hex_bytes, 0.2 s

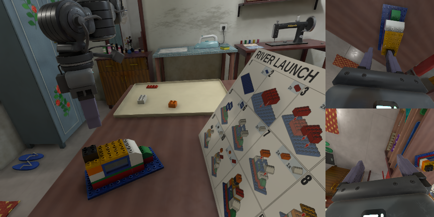R -483 139 384, 0 100 0, 94 0 35, 94. L -185 199 376, 0 100 0, 38 0 -93, 39. Base. Camera 351, -4 45 89, 100 9 0

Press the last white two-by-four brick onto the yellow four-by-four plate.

8008008008008008000009285FB8538007FD8C5333800800800
